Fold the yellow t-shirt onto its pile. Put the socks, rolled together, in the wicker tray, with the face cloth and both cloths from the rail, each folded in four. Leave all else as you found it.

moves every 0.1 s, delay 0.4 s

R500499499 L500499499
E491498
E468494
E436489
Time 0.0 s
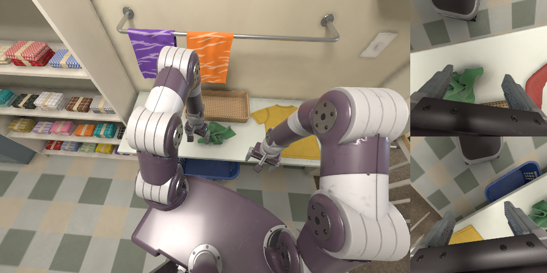C559 R560674317500600501410500544094e559552288 L491689355500600499410500544094e486565333 E526559

E402483
E375478
E359475
E357474
E369476
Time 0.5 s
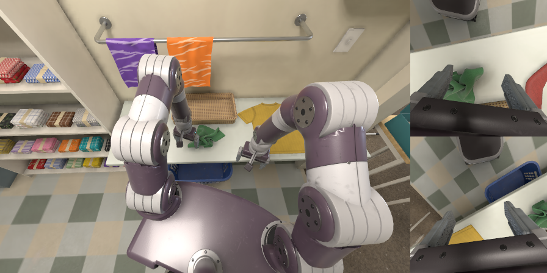C558 R546674324500600500404500529094e550553296 L472689352500600499404500529094e470565329 E517558

E394481
E429488
hold
hold
hold
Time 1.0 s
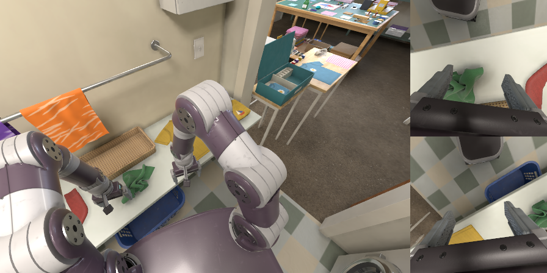C550 R475677329499600500408500460094e496555310 L401691302501600499408500460094e414568283 E476551

hold
hold
hold
hold
B501498501
B504492504
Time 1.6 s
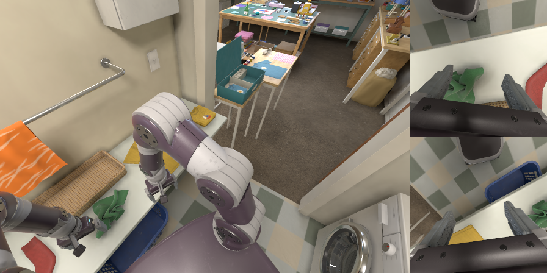C549 R457677322499600500417500444094e482556307 L389692281501600499417500444094e406568266 E466549

B508484508
B513477513
B517469517
B521462521
B524456524
B527451527
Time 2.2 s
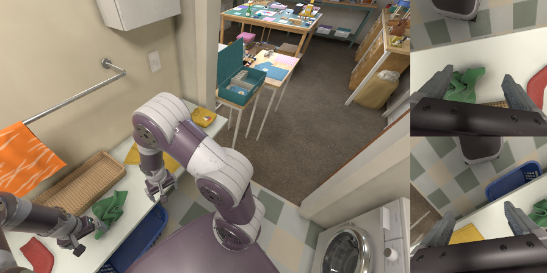C548 R458677323500600500418500443094e482556308 L390692282501600500417501444094e406569267 E466549

B530446529
B532442531
B534440533
B535438534
B535437534
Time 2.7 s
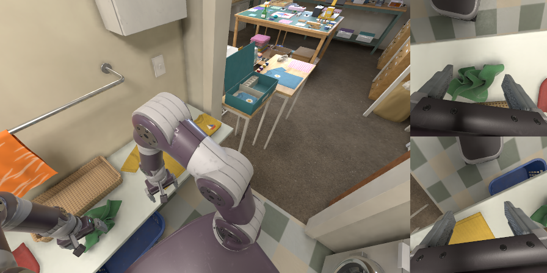C549 R457677323500600500417500444094e481556305 L390692282501600500417500444094e405569265 E466549

B535438534
B534439533
B533441532
B531445531
B528449528
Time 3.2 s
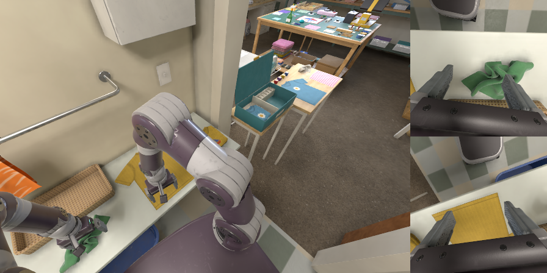C549 R457677322499600500418500443094e480556304 L389692281501600499417500444094e404569264 E466549

B525454525
B522460522
B519467518
B515473514
B510481510
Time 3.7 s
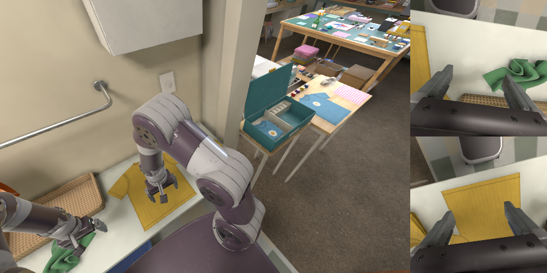C549 R457677322499600500417499443094e480556304 L389692281501600499417500444094e404568264 E466549

B505489506
R500499497
hold
hold
hold
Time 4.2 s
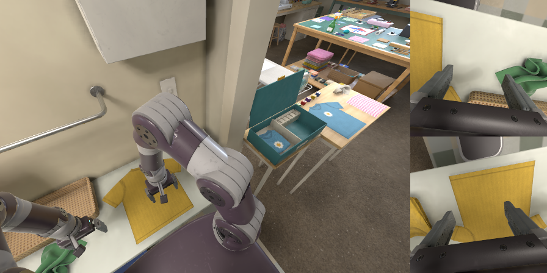C549 R457677321499600500417499443094e481556305 L389692281501600499417500444094e405568264 E466549

hold
hold
hold
hold
hold
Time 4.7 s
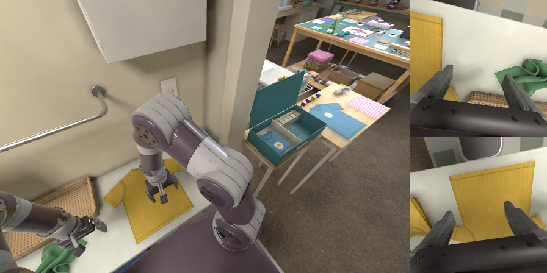C549 R457677322500600500417500443094e482556307 L390692282501600499417500444094e406568266 E466549

hold
E501500
E515503
E542510
E575518
E601525
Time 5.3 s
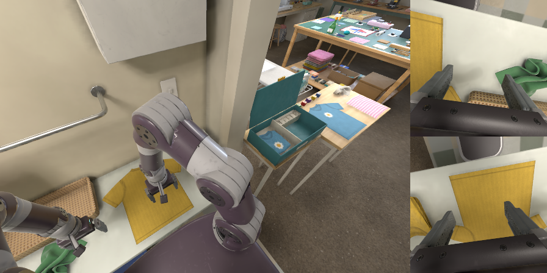C549 R457677322499600500417500444094e482556307 L389692281501600499417500444094e406568266 E466549

E609527
E596524
E566517
hold
hold
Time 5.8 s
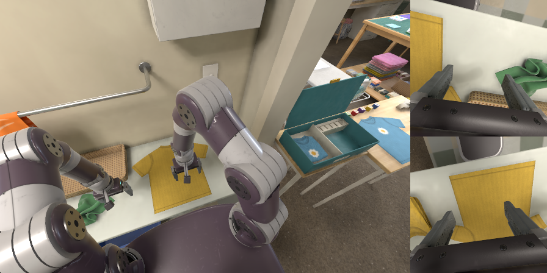C553 R488676332499600500404500472094e506554311 L411691314501600499404500472094e422567295 E483553

hold
hold
hold
hold
R487503497500508501495 L505499512500505500495
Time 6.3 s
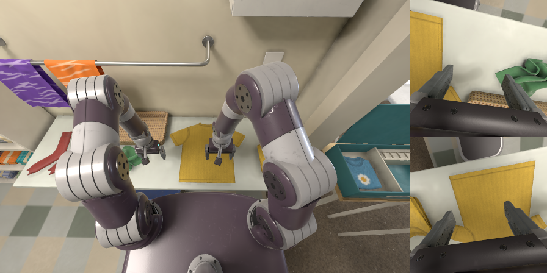C557 R517674333500600500400500500094e529553307 L438689338500600499400500500094e443566316 E500557

R474507494499516501490 L509499525500510500490
R469509494499519501500 L510500530500513500500
R469509495499519502495 L509501529501513500495
R470509494499519502500 L509501528501513500500
R471510493499519502495 L510501526501513500495
R473510494499519502500 L509501525501513500500
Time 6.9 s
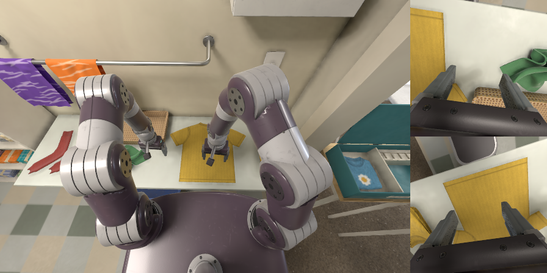C557 R510676332499600499401499515084e525555307 L441689345500600499400500510084e445567318 E500557

R474511494499519502496 L509502524501512500496
R475511495500519502500 L508502523501512500500
R476512495500519502495 L508503522501513500495
R478512495499519502500 L507503520501513500500
R480512496499519502495 L507503518501512500495
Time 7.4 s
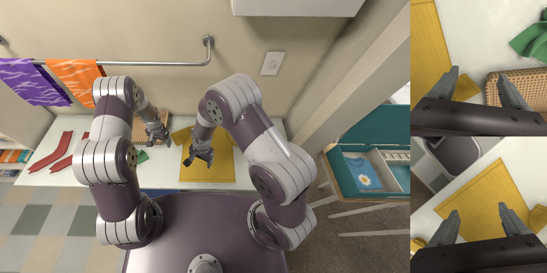C557 R495682329496600498412498548070e515560307 L445690359500600499406500533070e449572324 E500557

R481512496499519502500 L507504516500512500500
R483513495499519502495 L506504516501513500495
R484513496499519502500 L506505514501513500500
R486513496499519502495 L506505512501513500495
R488513496500519502500 L505505510501512500500
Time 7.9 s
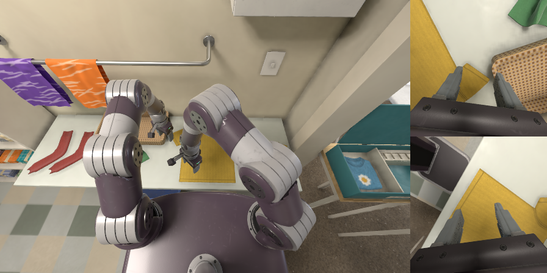C557 R483689327494600499434497575060e507567307 L449693370500600499416500554060e451578329 E500557

R490513496500518502500 L504506509501512500500
R490513497499515502500 L504508508500510500500
R491514497499512502495 L504510507500507500495
R492516497499511502500 L504513506501505501500
R493516497499510502500 L504516506501505501500
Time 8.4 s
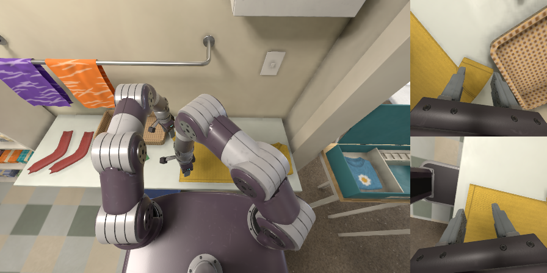C557 R475697325491600500465497594050e500574307 L451696378500600500431500572050e453585332 E500557

R494517497499510502500 L503520505501506500500
R494517498499510502495 L503522504500506500495
R496517497499510501500 L502523503500506500500
R497516498499510501500 L502522502501505500500
R499510498 L502513500501503500500
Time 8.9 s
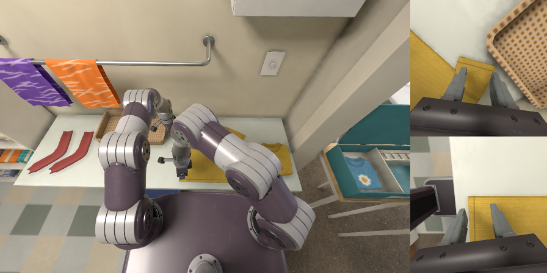C557 R471705324488599500486498599045e496582308 L453704382500600500441500581045e454593335 E500557

R500503499500502501500
L501499499
hold
hold
hold
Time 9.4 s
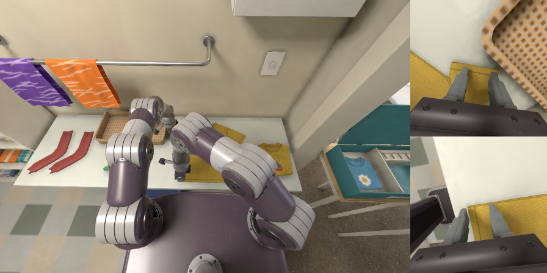C557 R469713323486599500501500600040e494590308 L454714383500600500448500585040e454603337 E500557

R502499499 L501498499
R502498498 L502497498
hold
R501499499
hold
hold
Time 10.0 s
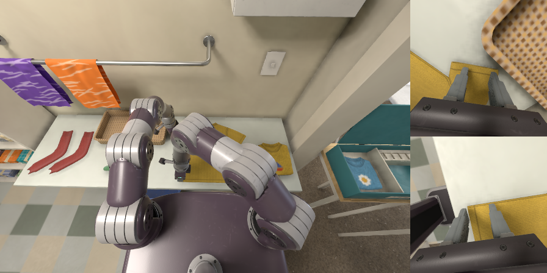C557 R469713323486599500501500600040e495590308 L453714383500600500448500585040e454603337 E500557

R501503501 L500503499
R500507503 L499507499
R500508504 L499508499
R500506503 L500506498
R501505501 L500504498
R501504499 L501504498
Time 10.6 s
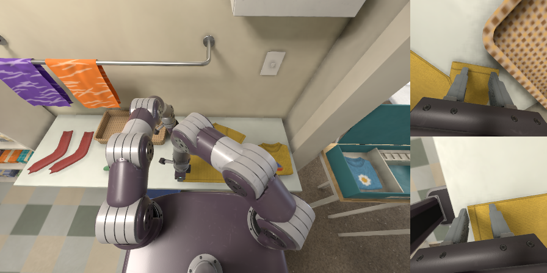C557 R469713324486599500501500600040e495590308 L454714383500600500448500585040e454604337 E500557

R501503499 L501503499
L501501500
R501501499 L501500500
hold
hold
